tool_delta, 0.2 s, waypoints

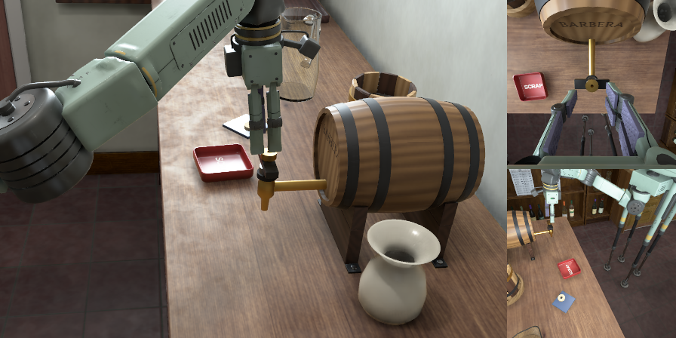R 38 437 818, 10 99 1, 15 0 -99, 48. Camera 637, 3 52 85, 100 -6 0

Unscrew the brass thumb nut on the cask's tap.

R500500500500500500500
